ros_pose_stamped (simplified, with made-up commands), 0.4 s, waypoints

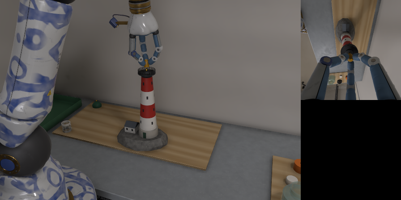R 485 -95 304, 14 -3 -99, 87 -47 14, 11, tips 0 -14 146, 12 7 146, -11 6 146. Base. Camera -274 -427 571, 83 35 -44, 38 -92 -2
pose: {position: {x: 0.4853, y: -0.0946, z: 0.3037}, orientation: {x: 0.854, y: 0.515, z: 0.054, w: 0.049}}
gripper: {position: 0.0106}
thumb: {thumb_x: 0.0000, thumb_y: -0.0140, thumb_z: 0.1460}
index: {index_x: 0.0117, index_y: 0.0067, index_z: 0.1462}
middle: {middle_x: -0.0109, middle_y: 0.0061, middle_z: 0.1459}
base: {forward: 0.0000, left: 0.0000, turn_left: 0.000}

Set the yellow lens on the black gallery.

pose: {position: {x: 0.4857, y: -0.0945, z: 0.2947}, orientation: {x: 0.854, y: 0.514, z: 0.072, w: 0.049}}
gripper: {position: 0.0000}
thumb: {thumb_x: 0.0000, thumb_y: -0.0050, thumb_z: 0.1417}
index: {index_x: -0.0009, index_y: -0.0005, index_z: 0.1391}
middle: {middle_x: 0.0006, middle_y: 0.0000, middle_z: 0.1389}
base: {forward: -0.0001, left: 0.0002, turn_left: 0.000}
